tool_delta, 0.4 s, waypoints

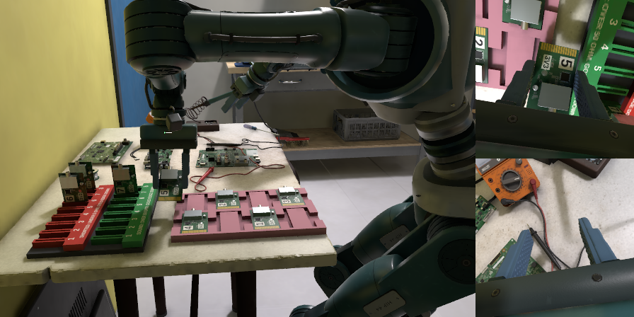R -21 274 1257, -56 72 41, 61 2 80, 58. L -146 330 794, -2 99 -16, -100 -3 -4, 49. Base. Camera 1116, -1 33 94, 100 2 0

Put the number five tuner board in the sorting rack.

R500500500500500500500 L509548494495443501490 B500500500
